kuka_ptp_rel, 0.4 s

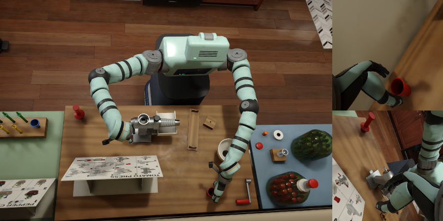R joints 125 88 -88 82 -105 145 -35, 514 -348 1022, 35 32 -88, -93 6 -36, 39, tips 12 13 104, 18 65 106, 3 65 106. L joints 121 26 -119 43 131 -44 32, 770 43 840, 1 0 -100, -95 31 -1, 62, tips 13 -2 104, 17 -77 105, 4 -77 105. Torso joints 113. Base. Camera 859 -370 2173, -37 15 -92, 11 99 12

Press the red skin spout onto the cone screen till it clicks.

R: GRIP(39.1)
L: PTP_REL {A1 -3.12, A2 -1.06, A3 0.46, A4 -1.17, A5 -1.82, A6 2.68, A7 -0.51}
L: GRIP(62.4)
